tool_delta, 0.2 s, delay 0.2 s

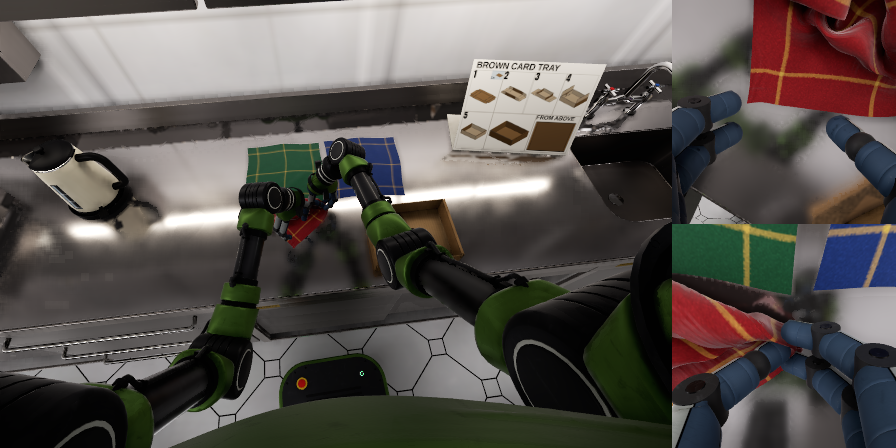R -41 837 534, -1 100 3, 96 0 29, 0, tips 0 -4 144, 12 7 145, -12 4 147. L -121 795 432, 0 100 -1, 66 1 75, 56, tips 0 38 145, 12 -36 147, -12 -36 147. Base. Camera 873, 0 88 48, 100 0 0

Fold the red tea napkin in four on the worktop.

R501501499502499500500t500527482i500480490m500477486 L500502506501501501501t500500500i500499500m500500500 B500500500
